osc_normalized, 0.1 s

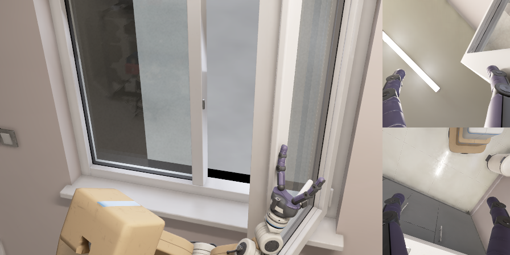R 358 -283 1360, 0 0 -100, 0 100 0, 126, tips 0 -74 146, 0 74 147. L 515 140 1731, 30 5 95, -30 95 5, 126, tips 0 72 147, 0 -74 147. Camera 143 -685 2342, 10 86 -50, 99 -13 -3

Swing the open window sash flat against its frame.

[-0.001, 0.003, 0.001, 0.000, 0.000, 0.000, -1.00, 0.000, 0.000, 0.000, 0.000, 0.000, 0.000, -0.075, 0.109, 0.006, -0.029, -0.016, 0.054, -1.00, 0.000, 0.000, 0.000, 0.000, 0.000, 0.000]
